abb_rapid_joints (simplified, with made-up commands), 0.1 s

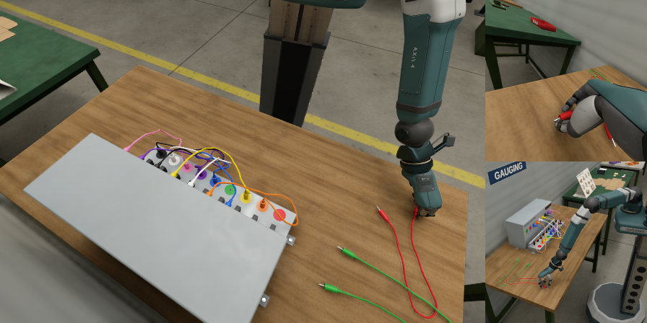R joints -45 83 68 -13 32, 523 504 834, -12 33 -94, 94 34 0, 9, tips 14 30 123, 16 64 125, 6 43 70. Torso joints 829. Camera 929 135 1447, -51 -20 -83, -35 94 -1
MoveAbsJ [-44.9,82.9,68.3,-12.5,31.8], v10, fine, tool0;
g_MoveTo 8.8;
Set_thumb [14.3,30.1,123.2];
Set_index [15.5,64.4,124.9];
Set_middle [6.3,43.5,70.4];
Set_torso [828.6];

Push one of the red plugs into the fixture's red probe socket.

MoveAbsJ [-44.9,83.6,70.6,-19.2,41.1], v300, fine, tool0;
g_MoveTo 10.1;
Set_thumb [14.9,28.4,123.4];
Set_index [15.3,64.7,124.5];
Set_middle [6.2,43.4,71.0];
